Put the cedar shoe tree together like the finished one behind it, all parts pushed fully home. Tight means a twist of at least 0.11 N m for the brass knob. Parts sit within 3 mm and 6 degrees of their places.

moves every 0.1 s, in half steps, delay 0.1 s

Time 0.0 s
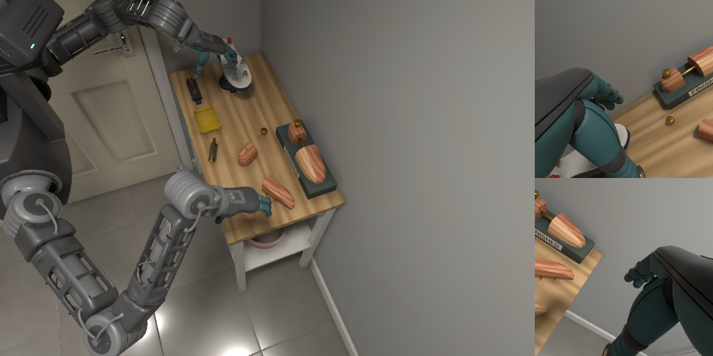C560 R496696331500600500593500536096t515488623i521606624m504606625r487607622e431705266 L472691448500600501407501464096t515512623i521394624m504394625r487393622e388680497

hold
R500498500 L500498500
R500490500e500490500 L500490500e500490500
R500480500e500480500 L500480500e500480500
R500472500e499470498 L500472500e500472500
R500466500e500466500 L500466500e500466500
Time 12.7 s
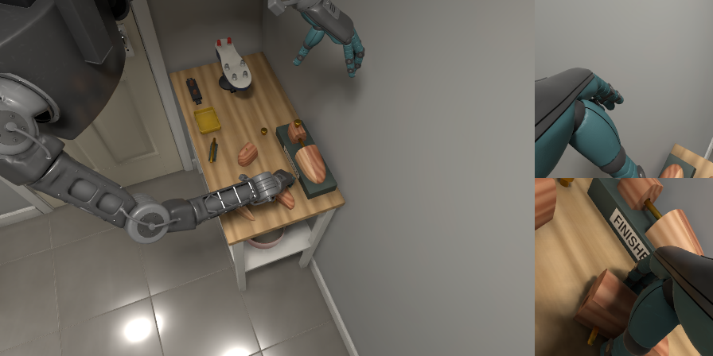C560 R523773387500600499560500580069t515505624i521589626m504589625r488589622e439691325 L539627386501600500402500521096t515512623i521394624m504394625r487393622e496616473

Rt500504500i500496500m500495500r500495500
Rt500504500i500496500m500495500r500495500
Rt500504500i500496500m500495500r500495500
Rt500504500i500496500m500495500r500495500
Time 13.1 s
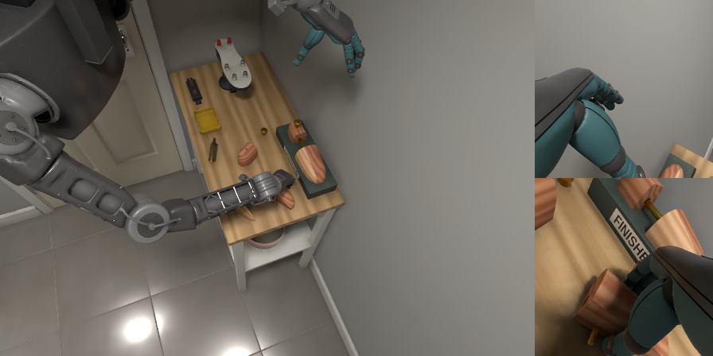C560 R523773387500600499560500580059t515510624i521585626m504583625r488583622e439691325 L539627386501600500402500521096t515512623i521394624m504394625r487393622e496616473

Rt500504500i500495500m500495500r500495500
Rt500499500i500495500m499500500r500495500
Rt500503500i500499500m500499500
Rt500512499i500495499m500497499
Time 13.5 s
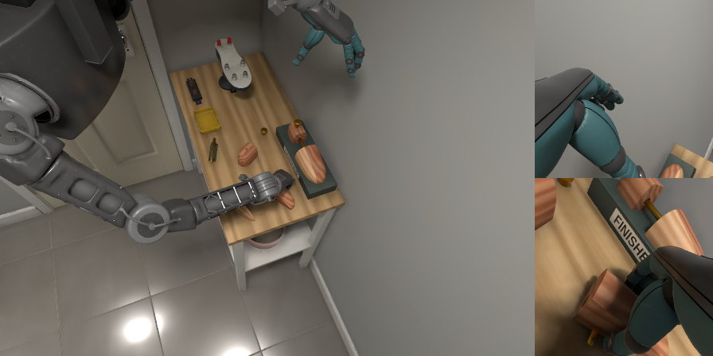C560 R523773387500600500560500580054t515511625i521580626m504579625r488577622e439691325 L539627386501600500402500521096t515512623i521394624m504394625r487393622e496616473

Rt501521497i500491499m501495499
Rt501523497i500489499m500494499r500497499
Rt501523496i500487498m500492498r500496499
hold
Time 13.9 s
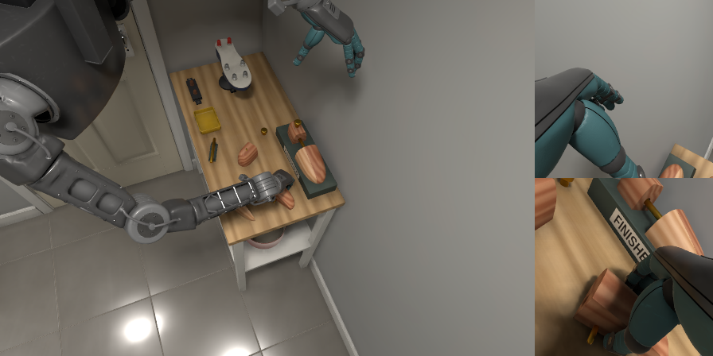C560 R523773387500600499560500580051t516514624i521580625m504579625r488576622e439691325 L539627386501600500402500521096t515512623i521394624m504394625r487393622e496616473

hold
R500492500m500492499
R496484500499502498500
R486476498499504498500
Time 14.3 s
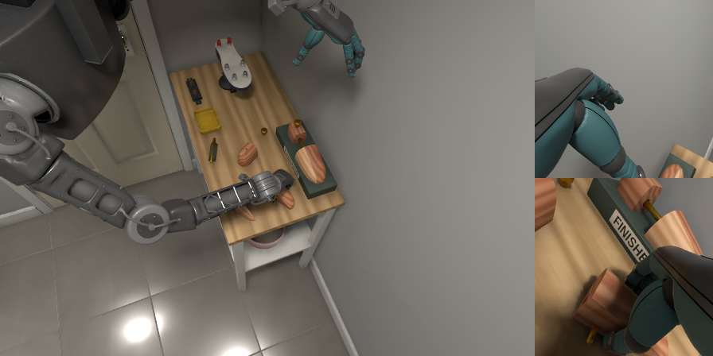C560 R523771387501600499560500580050t516514624i521580625m504578625r487576621e439691324 L539627386501600500402500521096t515512623i521394624m504394625r487393622e496616473

R473472496500508500500
R456472493501514502500
R442480491501518502500
R437490491500520500500e443520462
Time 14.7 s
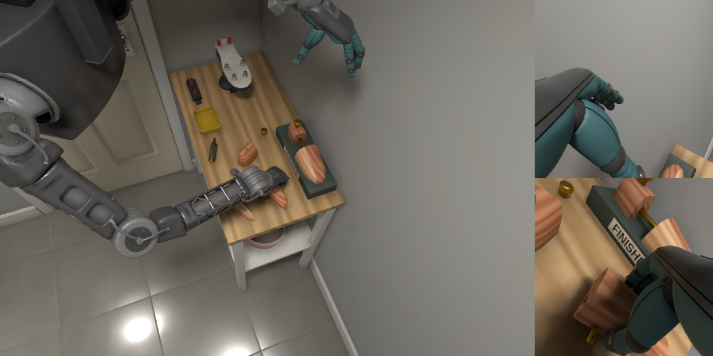C560 R516766386501600499566500575050t516514624i521580625m503578625r487576621e433694317 L539627386501600500402501521096t515512623i521394624m504394625r487393622e496616473

R445496492502518499500
R456502493502514499500
R467510497500510500500t499523496
R481512498500506500500
